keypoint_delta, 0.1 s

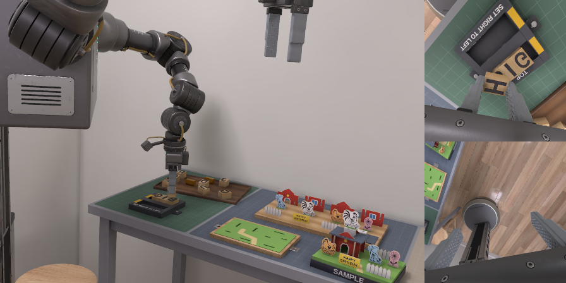R 119 29 821, 0 100 0, 19 0 -98, 110. L -88 479 1400, 0 100 0, -8 0 100, 35. Base. Camera 548, 2 23 97, 100 -7 0

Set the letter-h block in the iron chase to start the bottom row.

R500500500 L482500475517500487481500511 B500500500
